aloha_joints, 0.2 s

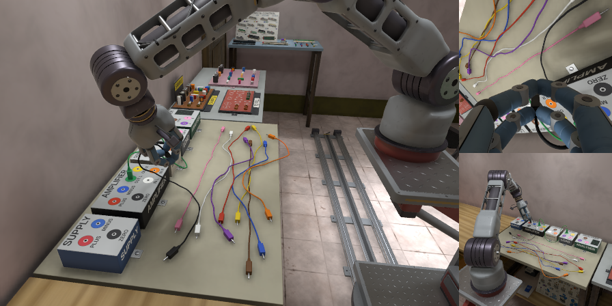R joints -26 55 67 -24 80 -18, 868 181 162, -11 -50 -86, 58 67 -46, 0, tips 18 -2 146, 18 7 146, -18 7 147, -18 -8 147. Torso joints 467. Base. Camera 659 776 514, 9 -86 -49, -99 -11 2
[-0.446, 0.952, 1.168, -0.425, 1.388, -0.319, 0.00, 0.018, -0.002, 0.146, 0.018, 0.007, 0.146, -0.018, 0.007, 0.147, -0.018, -0.008, 0.147, 0.467, 0.000, 0.000, 0.000]

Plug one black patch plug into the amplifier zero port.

[-0.449, 0.982, 1.101, -0.399, 1.404, -0.165, 0.00, 0.018, 0.030, 0.122, 0.018, -0.038, 0.108, -0.018, -0.039, 0.108, -0.018, 0.038, 0.109, 0.467, 0.000, 0.000, 0.000]
